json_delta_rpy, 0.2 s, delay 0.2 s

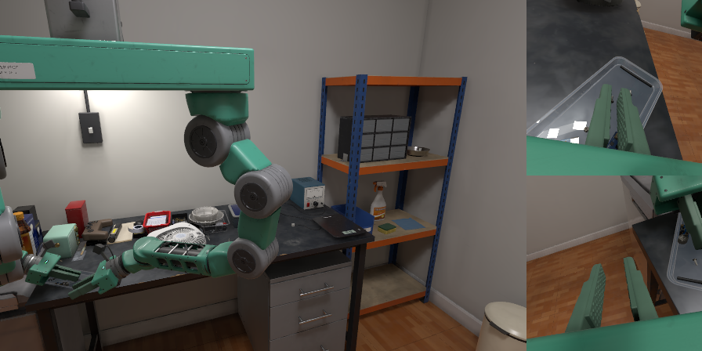R 224 171 50, 9 91 -40, 99 -10 0, 26. L 365 176 13, -12 -89 -44, -99 14 0, 10. Base. Camera -690 -82 623, 90 -35 -27, -36 -93 0

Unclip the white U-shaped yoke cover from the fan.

{"left": {"position": {"x": -0.1, "y": 0.0, "z": -0.9}}}
